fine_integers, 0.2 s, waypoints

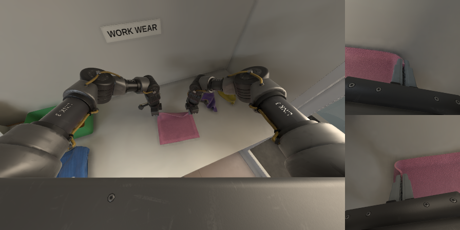R 607 -128 61, 10 3 -99, -97 -24 -10, 3. L 590 115 62, 7 1 -100, 99 10 7, 3. Base. Head 0 56. Camera 121 0 747, 56 0 -83, 0 -100 0
60699,-12810,6084,-24068,18805,-854,258,58981,11482,6161,20692,22993,835,287,0,0,0,-12,9766

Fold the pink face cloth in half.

60441,-13148,7940,-24140,18012,-1150,0,57111,11025,7780,19943,23180,1260,42,-1,0,1,-4,9763
